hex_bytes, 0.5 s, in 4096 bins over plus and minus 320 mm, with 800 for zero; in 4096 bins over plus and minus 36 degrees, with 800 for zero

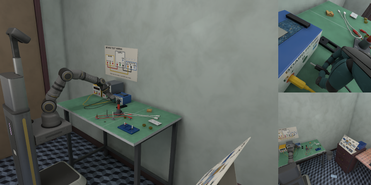R -214 629 1676, 12 91 41, 72 21 -67, 1, tips 15 29 90, 15 46 92, 5 38 52. Base. Camera 649, 1 30 95, 100 -2 0

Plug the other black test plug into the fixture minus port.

84E801816800800800FFF8028037FD7FF7FB7FD800800800800800800
